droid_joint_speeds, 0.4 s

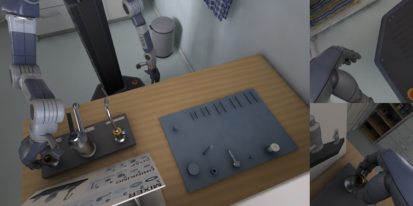R joints 50 40 -55 85 -6 -108 85, 480 -427 885, 1 0 -100, 1 -100 0, 27, tips 15 25 124, 24 68 125, 6 67 125, -10 43 57, -22 42 52. L joints -12 -19 14 38 23 -12 -24, 82 239 435, -49 0 -87, -87 0 49, 96, tips 15 12 123, 21 -106 124, 4 -106 125, -13 -107 122, -28 -104 102. Torso joints 605. Base. Camera 803 -199 1505, -42 28 -86, 57 82 0

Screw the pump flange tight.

[0.62, -0.18, -0.34, 0.44, 0.24, 0.67, -1.08, 0.64, -0.003, -0.016, 0.001, 0.001, 0.013, 0.000, 0.000, 0.014, 0.000, 0.000, 0.000, 0.000, 0.000, 0.000, 0.000, 0.01, -0.01, 0.00, 0.01, 0.00, 0.00, 0.00, 0.00, 0.000, 0.000, 0.000, 0.000, 0.000, 0.000, 0.000, 0.000, 0.000, 0.000, 0.000, 0.000, 0.000, 0.000, 0.000, -0.001, 0.000, 0.000, 0.000]
